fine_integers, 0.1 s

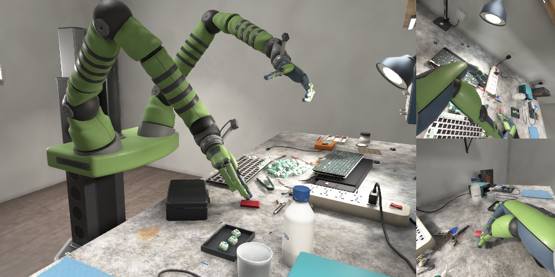R 712 -272 25, 63 4 -78, 29 -94 19, 3, tips 16 27 146, 15 57 143, 6 33 81. L 710 33 280, 3 -91 -42, -87 -23 43, 118, tips 15 27 141, 23 -110 144, 6 -110 144. Camera 1005 -985 345, -48 85 -22, 87 50 1
71176,-27206,2491,28371,5258,10175,279,1642,2744,14639,1517,5712,14335,599,3335,8063,70950,3322,27959,17972,-10361,7003,11810,1510,2746,14094,2316,-11017,14383,612,-11025,14371

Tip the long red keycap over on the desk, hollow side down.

70830,-26894,3502,28738,5146,10190,231,1532,2198,14492,1518,5930,14394,604,3379,8166,70955,3316,27965,17968,-10369,7010,11810,1511,2746,14094,2316,-11017,14383,612,-11025,14371
